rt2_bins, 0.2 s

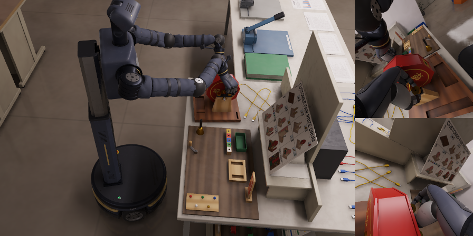R 648 -16 176, 0 -1 -100, 65 -76 1, 10, tips 16 29 124, 15 64 126, 7 45 65, -10 42 58, -21 41 53. L 610 142 176, -1 0 -100, 4 100 0, 10, tips 15 -29 124, 15 -62 126, 6 -45 62, -10 -43 56, -22 -42 51. Base. Camera 45 -1425 1535, 14 67 -73, 98 -18 2

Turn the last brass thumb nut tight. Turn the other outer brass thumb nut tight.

0 128 128 128 128 128 130 232 128 124 129 128 132 129 128 128 128 128 128 128 128 128 128 128 128 128 128 128 130 255 128 136 130 127 120 131 128 128 128 128 128 128 128 128 128 128 128 128
